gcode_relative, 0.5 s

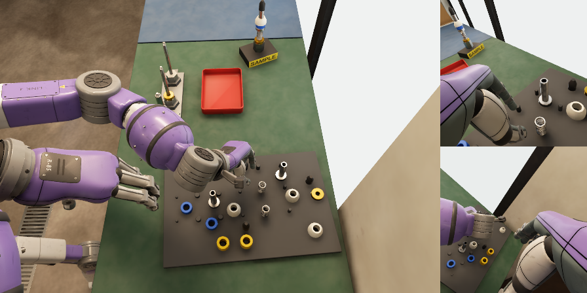R 418 -47 381, 0 0 -100, 100 0 0, 96, tips 15 -12 123, 21 106 124, 4 106 125, -13 107 122. L 666 87 87, 31 -15 -94, -50 -87 -2, 17, tips 15 -24 125, 15 -69 126, 6 -44 74, -10 -40 65. Base. Camera 559 -249 806, 6 51 -86, 98 -18 -4

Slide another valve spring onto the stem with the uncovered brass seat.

T2 G91 G1 X6.7 Y-6.9 Z-4.6 A0.2 B0.2 C-0.3 S17.0
